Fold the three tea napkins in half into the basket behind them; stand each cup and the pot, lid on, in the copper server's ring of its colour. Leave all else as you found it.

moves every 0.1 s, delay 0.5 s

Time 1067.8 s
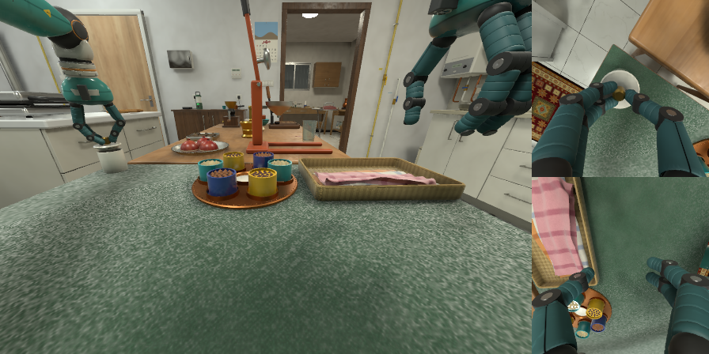C522 R552508306500600500500500400071t500455645i512544646m488544647e618454272 L387525372492599514587500550008t500514645i512488647m488490647e398460290 E500522

L501502499
L501503499
L500504500
L500504500t500492497i500510496m500505498
L500504500
L500504500
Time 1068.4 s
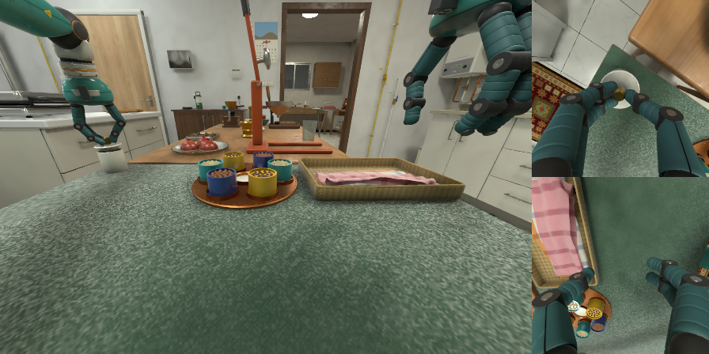C522 R552508306500600500500500400071t500455645i512544646m488544647e618454272 L387526372492599514587500550008t500514645i512488647m488490647e398460290 E500522

L500504500
L500504500
L500503500
Lt500490496i500511495m500505498
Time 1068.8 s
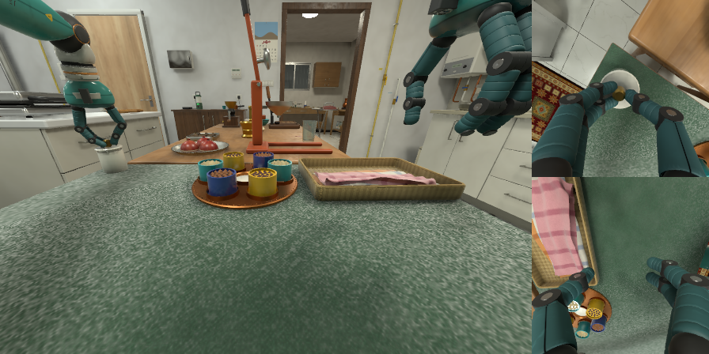C522 R552508306500600500500500400071t500455645i512544646m488544647e618454272 L387527371492599514587500550008t500514645i512488647m488490646e398461290 E500522

L501503500t500489496m500506498
Lt500488495i500512495m500507498
hold
hold
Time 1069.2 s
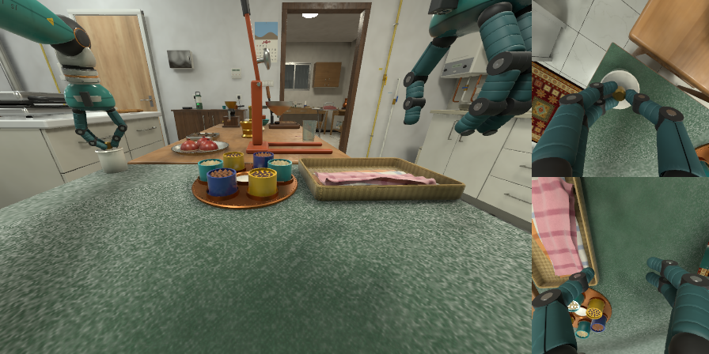C522 R552508306500600500500500400071t500455645i512544646m488544647e618454272 L387528372492599514587500550007t500514645i512488646m488491646e398461290 E500522

L500501500t500494498i500506498m500503499
L500500500t500499500i500501500m500500499
Lt500502500i500499500m500498500
Lt500503500i500497500m500497500
L500500500t500504499i500496499m500496500
Lt500508499i500492499m500490500
Lt500515500i500484500m500479500
Lt500521500i500478500m500475500
L500499500t500525500i500474500m500470500
Lt500518500i500481500m500475499
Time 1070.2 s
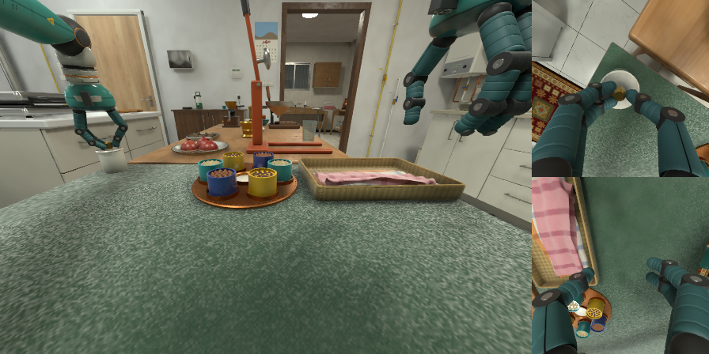C522 R552508306500600500500500400071t500455645i512544646m488544647e618454272 L387528372492599514587500550013t500517646i512485647m488488646e398461290 E500522

Lm500488500
L500499500m500498500
L499499500
hold
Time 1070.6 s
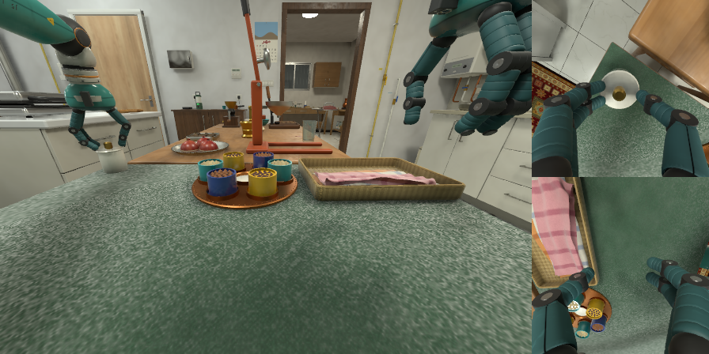C522 R552508306500600500500500400071t500455645i512544646m488544647e618454272 L387528372492599514587500550057t500538645i512464647m488463646e398461290 E500522

L500500500
hold
L500499500
hold
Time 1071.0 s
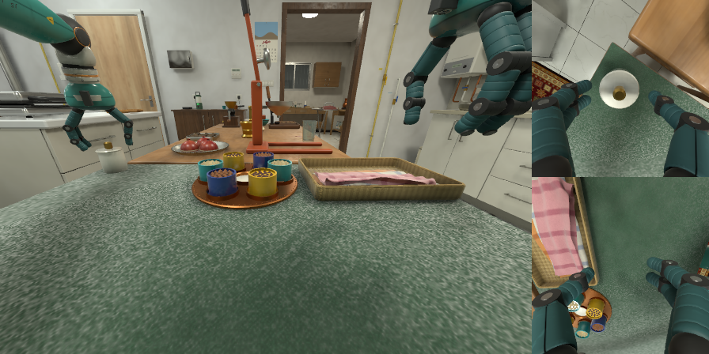C522 R552508306500600500500500400071t500455645i512544646m488544647e618454272 L387528372492599514587500550078t500548645i512454647m488452646e398461290 E500522

hold
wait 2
L500501500
L500502500
L500504500
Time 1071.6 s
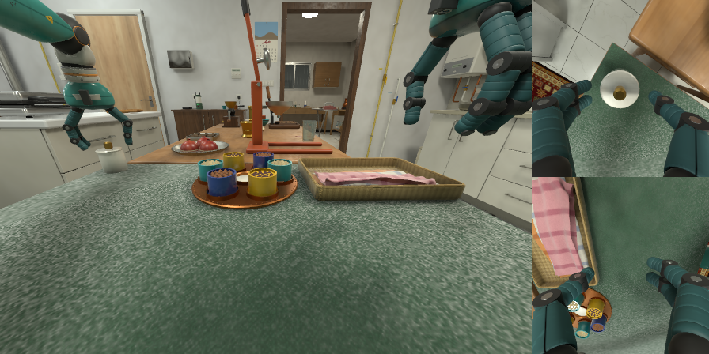C522 R552508306500600500500500400071t500455645i512544646m488544647e618454272 L387527371492599514587500550078t500548645i512453647m488452646e398461290 E500522

L500505500
L500505500
L500506500
L500507500
L500508500
L500508500
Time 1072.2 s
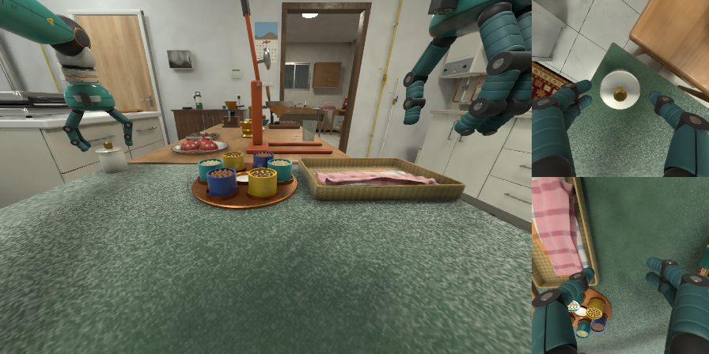C522 R552508306500600500500500400071t500455645i512544646m488544647e618454272 L387529371492599514587500550078t500548645i512453647m488452646e398462290 E500522

L500507500
L500506500
L500505500
L500503500
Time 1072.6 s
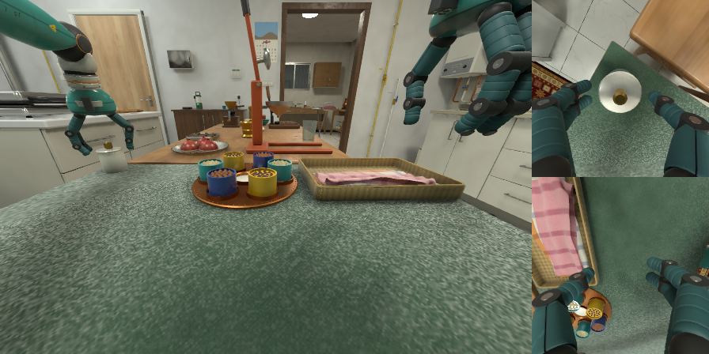C522 R552508306500600500500500400071t500455645i512544646m488544647e618454272 L387532371492599514587500550078t500548645i512453647m488452646e398463290 E500522

L500502500
hold
L500501500
hold
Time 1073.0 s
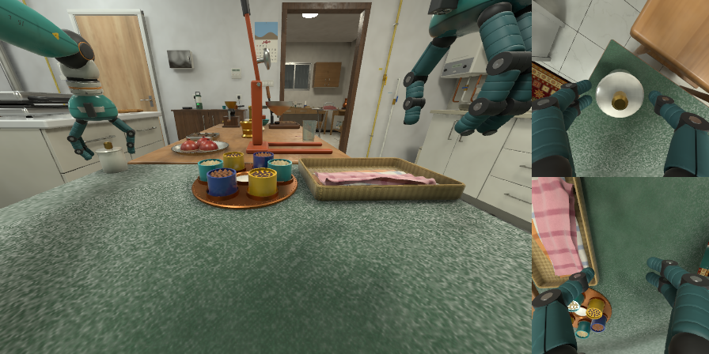C522 R552508306500600500500500400071t500455645i512544646m488544647e618454272 L387535371492599514587500550078t500548645i512453647m488452646e398465290 E500522

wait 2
Lt500491500i500509500m500509500
Lt500487500i500512500m500512500
L499500500t500488500i500512500m500512500
Lt500499500i500502500m500502500
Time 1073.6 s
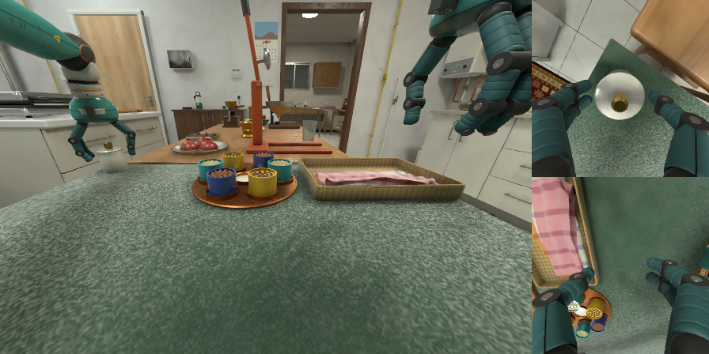C522 R552508306500600500500500400071t500455645i512544646m488544647e618454272 L387535372492599514587500550078t500548645i512453647m488452646e398465290 E500522

L500500500t500492498i500507499m500507499
Lt500483496i500513498m500513498
Lt500477494i500518496m500518497
Li500517496
Lt500479495i500519496m500515497
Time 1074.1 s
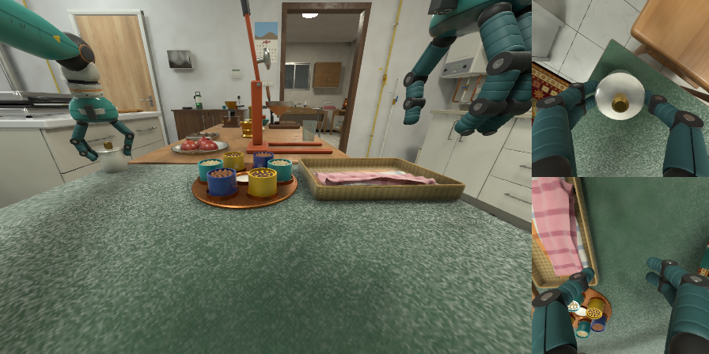C522 R552508306500600500500500400071t500455645i512544646m488544647e618454272 L387535372492599514587500550055t500537646i512464647m488464646e398465290 E500522

Lt500480495i500518496m500514497
Lt500481496i500517497m500513498
Lt500482496i500516497m500512498
Lt500483496i500515497m500511498
Lt500484496
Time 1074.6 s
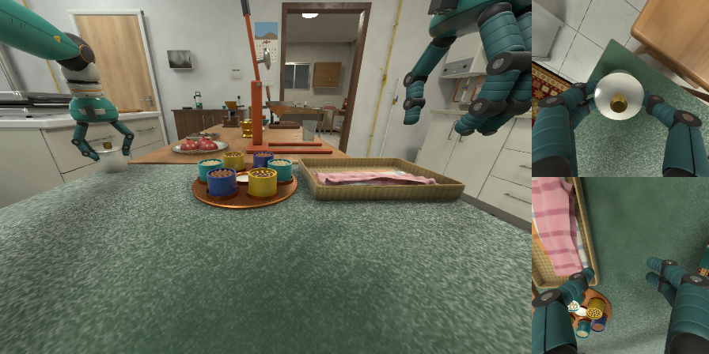C522 R552508306500600500500500400071t500455645i512544646m488544647e618454272 L387535372492599514587500550048t500533645i512467646m488469646e398465290 E500522

Lt500485497i500514498m500510499
Li500513498m500509499
Lt500486497
hold
Lt500487497i500512497m500508498
Lt500488498i500512498
L500498500
L500496500m500508499
L499493500
L500490500
L500487500
L501484500i500511498
L502482500
L505481499m500507498
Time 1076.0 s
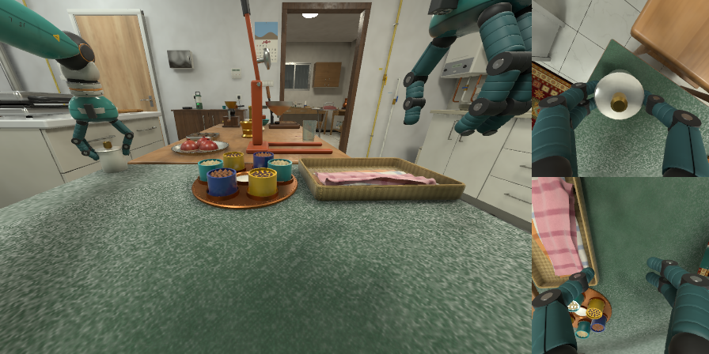C522 R552508306500600500500500400071t500455645i512544646m488544647e618454272 L387534371492599513587500550049t500534645i512467647m488468646e398464290 E500522

L509480498
L514479497
L520479495e498483496
L525484494e499483496
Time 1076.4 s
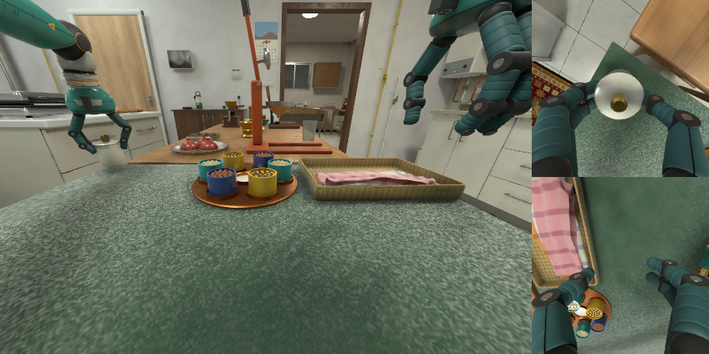C522 R552508306500600500500500400071t500455645i512544646m488544647e618454272 L387528371492599514587500550049t500534645i512467647m488468646e397461290 E500522

L527492493e499488497
L528497493e499492497
L529499494e501493498
L529500494e503494500
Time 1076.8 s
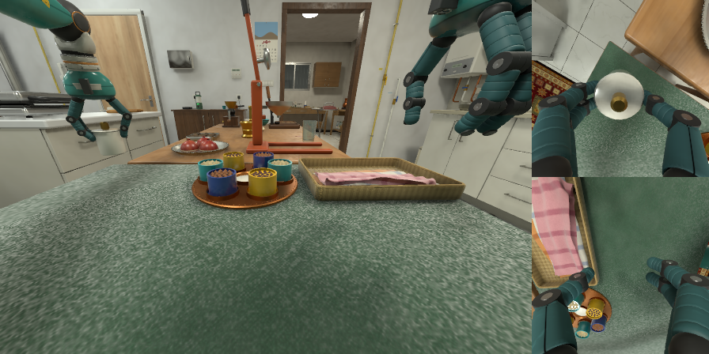C522 R552508306500600500500500400071t500455645i512544646m488544647e618454272 L392520371492599514587500550049t500534645i512467647m488468646e396455288 E500522

L529499493e503495501
L530500493e504496501
L530500493500500499500e505494502
L531499493
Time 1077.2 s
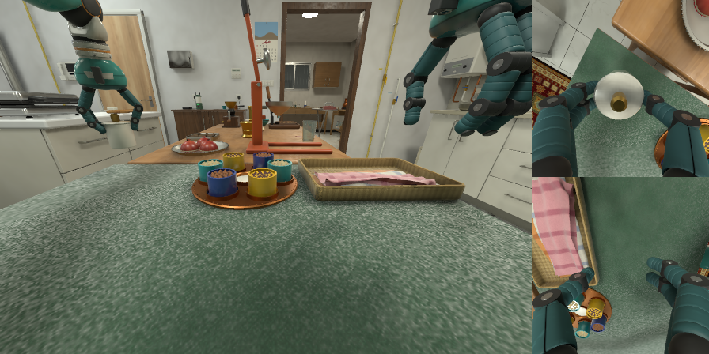C522 R552508306500600500500500400071t500455645i512544646m488544647e618454272 L404517368492599514587500550049t500534645i512467647m488468646e396451287 E500522

L531500492
L531500492
L531499493
L532499493
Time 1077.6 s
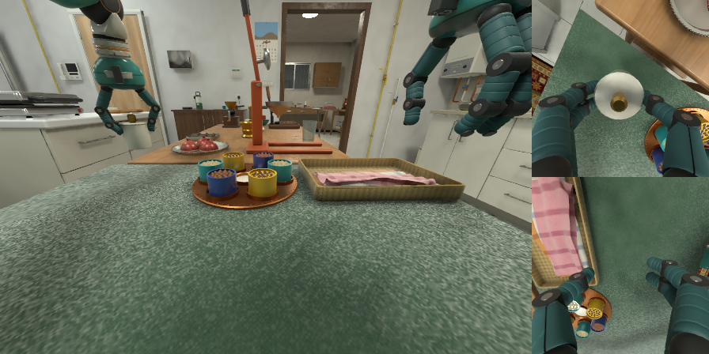C522 R552508306500600500500500400071t500455645i512544646m488544647e618453272 L417517365492599514587500550049t500534645i512467647m488468646e398448287 E500522

L532500492
L532500492
L532500493
L531499493e517495506
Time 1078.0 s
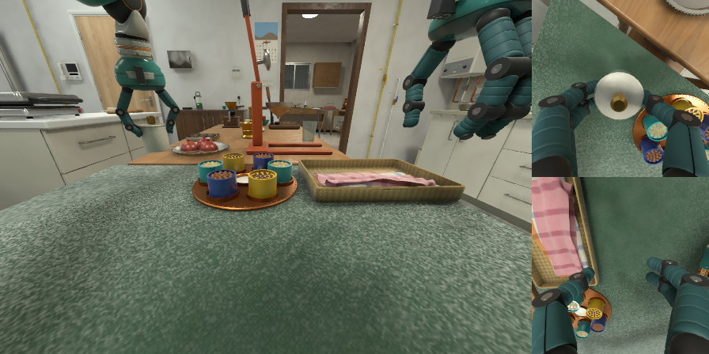C522 R552509306500600500500500400071t500455645i512544646m488544647e618454272 L431517362492599514586500550049t500534645i512467647m488468646e402447289 E500522

L531499493e518493505
L532499493e519497507
L531500492e518500507
L531497493e516499505
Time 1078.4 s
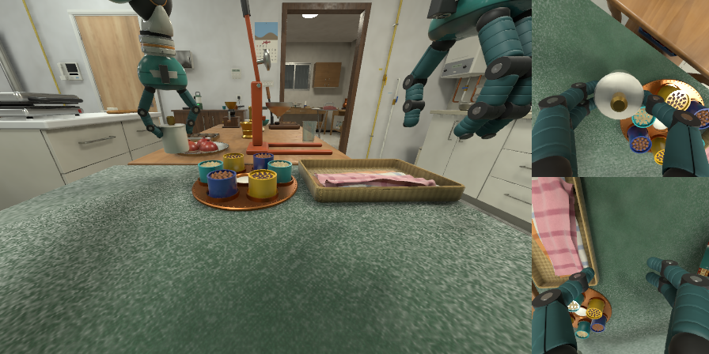C522 R552509306500600500500500400071t500455645i512544646m488544647e618454272 L445517359492599514586500550049t500534645i512467647m488468646e408446291 E500522

L530500493e518499505
L529501493e519499505
L529500493e520499505
L528500494e519500504
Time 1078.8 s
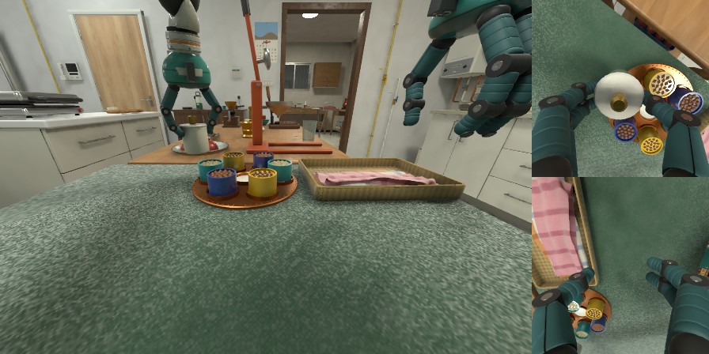C522 R552508306500600500500500400071t500455645i512544646m488544647e618454272 L459517356492599514586500550049t500534645i512467647m488468646e415444294 E500522

L526505494e518502504
L522509495e515505504
L517508497e513504503
L511511497e509505503
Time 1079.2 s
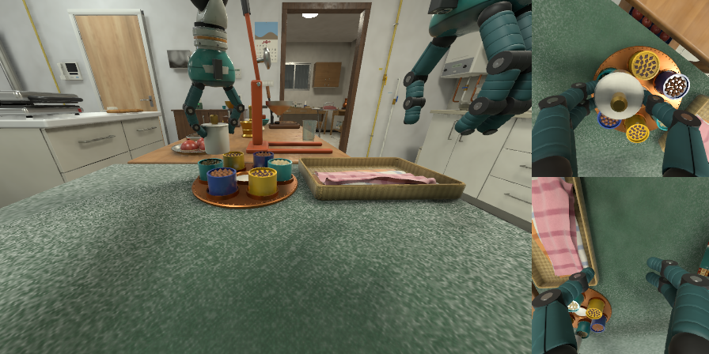C522 R552508306500600500500500400071t500455645i512544646m488544647e618453272 L472516353492599514586500550049t500534645i512467647m488468646e424443296 E500522

L506511498e505505502
L504511499e502505501
L502509500
L501507499
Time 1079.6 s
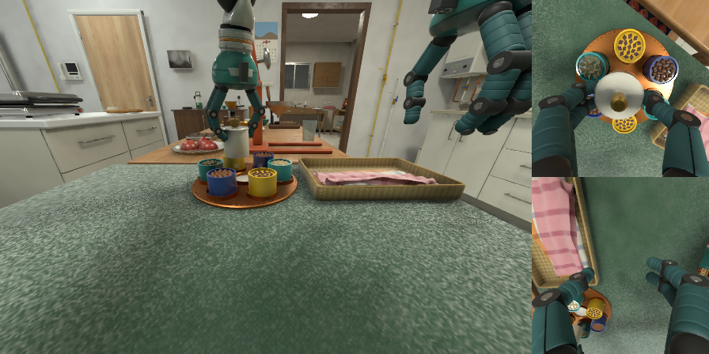C522 R552508306500600500500500400071t500455645i512544646m488544647e618453272 L483519351492599514586500550049t500534645i512467647m488468646e431445298 E500522

L500506499
L500503500
hold
hold
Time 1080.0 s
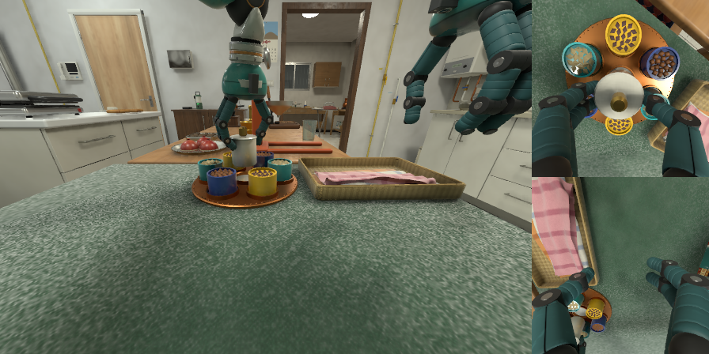C522 R552507306500600500500500400071t500455645i512544646m488544647e618453272 L486524350492599514587500550049t500534645i512467647m488468646e433447299 E500522

L500500500
hold
L500502500
L500503500
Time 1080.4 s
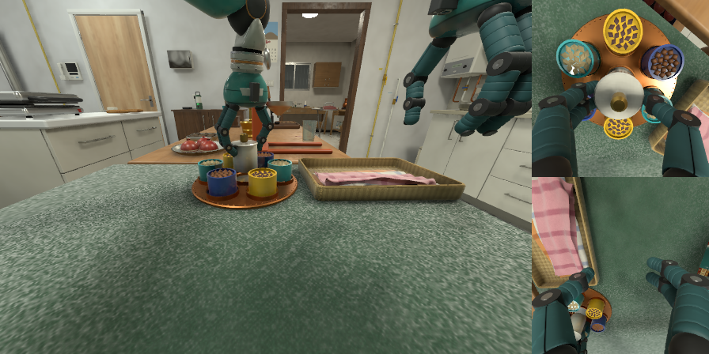C522 R552508306500600500500500400071t500455645i512544646m488544647e618454272 L486526350492599514587500550049t500534645i512467647m488468646e433448299 E500522

L500504500
L501505500
L500506500
L500506500
L500506500
L500506500
